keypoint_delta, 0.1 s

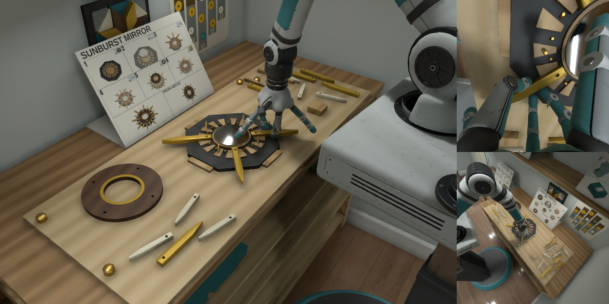R 137 697 992, -1 100 1, -14 -1 99, 23, tips 0 -17 149, 113 -37 129, 11 17 149, -12 17 148, -113 -37 129. Base. Camera 743, 0 62 78, 100 -1 0

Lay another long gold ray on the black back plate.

R506478507506499491495499508t500494499i500500500m502503500r498503500l500500500 B500500500
